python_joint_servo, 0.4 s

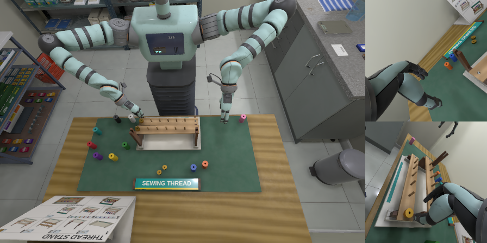R joints 95 76 -109 127 84 -27 21, 389 -158 154, 0 0 -100, 49 87 0, 20, tips 13 17 105, 13 62 105, 5 36 62. L joints 125 85 -125 126 84 -56 88, 454 269 267, 0 0 -100, -100 0 0, 61, tips 13 -3 105, 18 -76 105, 4 -76 105. Torso joints 329. Base. Camera 841 133 913, -47 -6 -88, -2 100 -5
right.servo_j([1.662, 1.327, -1.909, 2.215, 1.460, -0.465, 0.374])
right.gripper.move(0.020)
right.move_thumb(0.013, 0.017, 0.105)
right.move_index(0.013, 0.062, 0.105)
right.move_middle(0.005, 0.036, 0.062)
left.servo_j([2.182, 1.492, -2.174, 2.201, 1.458, -0.983, 1.541])
left.gripper.move(0.061)
left.move_thumb(0.013, -0.003, 0.105)
left.move_index(0.018, -0.076, 0.105)
left.move_middle(0.004, -0.076, 0.105)
torso.move(0.329)
base.move(0.000, 0.000, 0.000)

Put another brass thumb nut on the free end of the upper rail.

right.servo_j([1.660, 1.329, -1.912, 2.211, 1.468, -0.459, 0.359])
right.gripper.move(0.021)
left.servo_j([2.182, 1.483, -2.173, 2.198, 1.460, -0.985, 1.547])
left.gripper.move(0.062)
left.move_thumb(0.013, -0.002, 0.105)
base.move(0.011, -0.044, 0.010)
